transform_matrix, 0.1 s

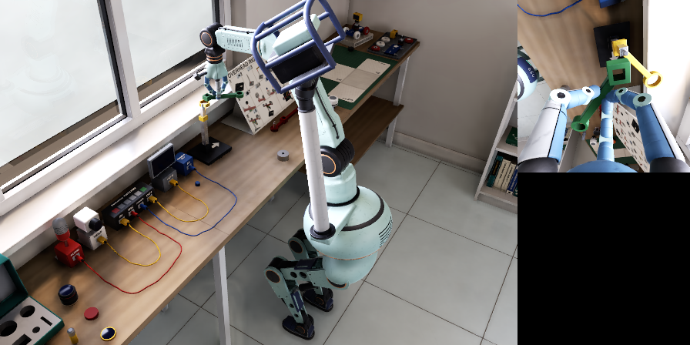R 491 -8 288, -1 -1 -100, 73 -69 0, 7, tips 0 -14 145, 4 9 142, -5 9 141. Base. Camera -625 1346 1309, 44 -64 -63, -83 -56 0
matrix: 0.689 0.725 -0.008 0.491 0.725 -0.689 -0.014 -0.008 -0.016 0.004 -1.000 0.288; gripper: 0.007; thumb: 0.000 -0.014 0.145; index: 0.004 0.009 0.142; middle: -0.005 0.009 0.141
base: 0.000 0.000 0.000

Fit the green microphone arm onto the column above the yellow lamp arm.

matrix: 0.704 0.710 -0.005 0.492 0.710 -0.704 -0.020 -0.009 -0.018 0.011 -1.000 0.282; gripper: 0.046; thumb: 0.000 0.026 0.112; index: -0.030 -0.018 0.096; middle: 0.029 -0.017 0.099
